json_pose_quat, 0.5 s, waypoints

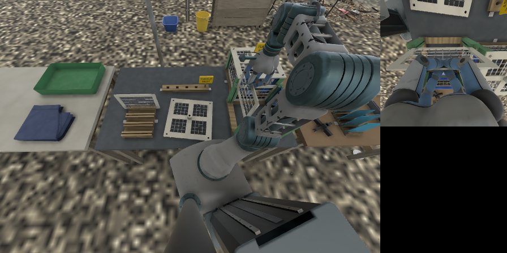R 326 -297 1073, 0 0 -100, 42 -91 0, 6, tips 0 -13 156, 13 0 157, 0 13 157, -13 0 157. Base. Camera -1 141 1534, 41 -15 -90, -34 -94 0
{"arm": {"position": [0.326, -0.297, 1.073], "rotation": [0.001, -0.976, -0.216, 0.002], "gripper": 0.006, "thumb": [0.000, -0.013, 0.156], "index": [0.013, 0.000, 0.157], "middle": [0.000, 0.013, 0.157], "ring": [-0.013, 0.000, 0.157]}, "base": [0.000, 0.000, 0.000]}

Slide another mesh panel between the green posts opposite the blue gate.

{"arm": {"position": [0.324, -0.297, 0.981], "rotation": [0.000, -0.976, -0.216, 0.001], "gripper": 0.000, "thumb": [0.001, 0.012, 0.139], "index": [-0.027, 0.000, 0.125], "middle": [0.004, -0.025, 0.128], "ring": [0.024, 0.000, 0.127]}}
